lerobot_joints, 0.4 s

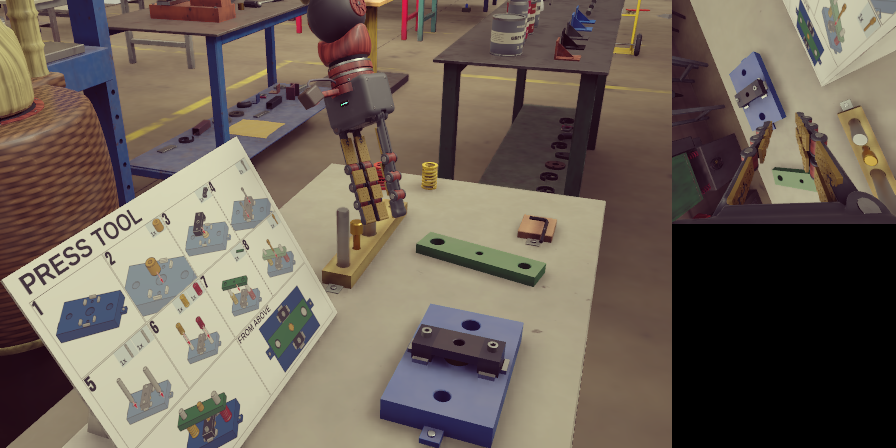R joints -19 22 37 91 -61 28 13, 640 93 167, 35 -31 -88, -79 40 -46, 38. Torso joints 358. Base. Camera 867 -752 567, -30 85 -44, 94 33 -1
{"j1.pos": -19.3, "j2.pos": 22.1, "j3.pos": 37.4, "j4.pos": 91.1, "j5.pos": -61.2, "j6.pos": 28.1, "j7.pos": 12.6, "grip.pos": 29, "t1.pos": 357.8, "forward.pos": 0.0, "left.pos": 0.0, "turn_left.pos": 0.0}

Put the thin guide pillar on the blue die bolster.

{"j1.pos": -22.7, "j2.pos": 20.3, "j3.pos": 38.2, "j4.pos": 94.2, "j5.pos": -68.7, "j6.pos": 30.2, "j7.pos": 5.1, "grip.pos": 29, "t1.pos": 357.8, "forward.pos": 0.0, "left.pos": 0.0, "turn_left.pos": 0.0}
